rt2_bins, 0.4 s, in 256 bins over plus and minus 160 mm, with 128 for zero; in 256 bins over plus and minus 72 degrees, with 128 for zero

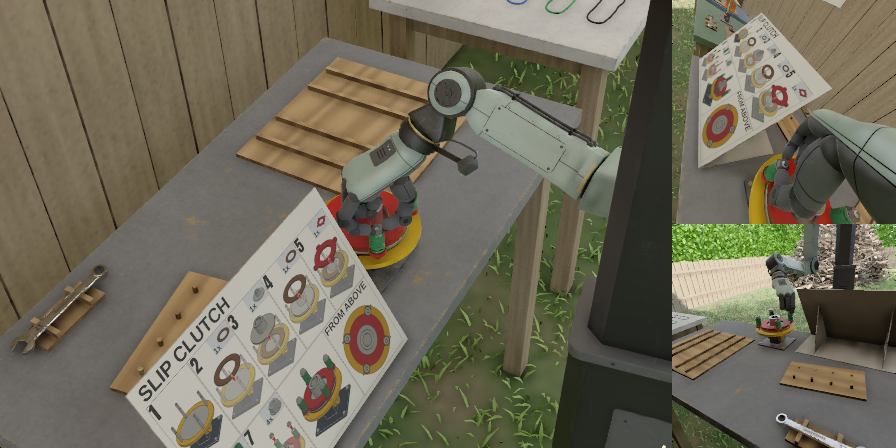R 97 468 141, -4 5 -100, -57 82 6, 8, tips 22 34 129, 24 71 131, 8 53 89, -13 49 80. Base. Camera -866 82 1149, 66 31 -69, 37 -93 -6

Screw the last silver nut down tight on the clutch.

0 128 128 128 128 128 128 255 130 145 121 131 116 120 128 128 124 128 128 124 128 128 128
